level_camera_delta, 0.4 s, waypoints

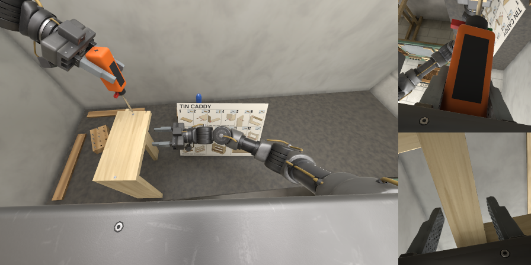R -183 541 311, -100 0 -4, 4 0 -100, 59. L -221 241 336, 75 65 -11, 14 1 99, 42. Base. Camera 763, 0 85 52, 100 0 0

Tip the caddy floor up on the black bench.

R540528396500501500490 L543525566501487500490 B500500500
